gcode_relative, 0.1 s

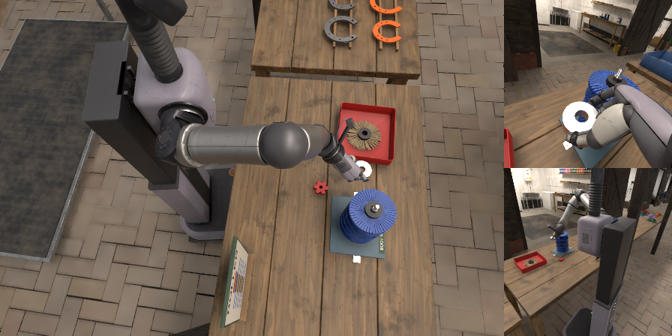R 546 -158 211, 54 21 -82, 36 -93 0, 30, tips 13 10 105, 12 69 105, 5 36 54, -9 35 48. Base. Camera 282 -510 1141, -6 38 -92, 100 -3 -8

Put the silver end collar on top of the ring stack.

G91 G1 X1.6 Y-10.5 Z19.1 A0.0 B0.0 C-1.3 S15.5
